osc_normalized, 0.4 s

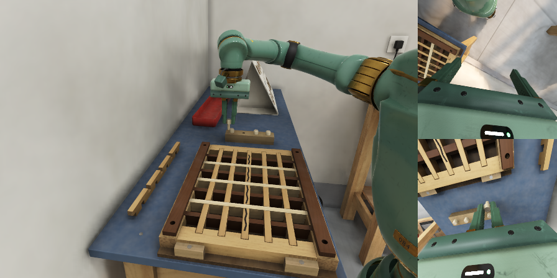R 455 -393 86, 1 1 -100, 94 -34 1, 15. L 356 206 221, 0 0 -100, 0 100 0, 110. Base. Camera 644 323 361, -16 -89 -42, -98 17 0

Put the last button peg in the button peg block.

[-0.331, -0.220, -0.058, 0.000, 0.000, 0.000, 1.00, 0.000, 0.000, 0.000, 0.000, 0.000, 0.000, -1.00, 0.000, 0.000, 0.000]
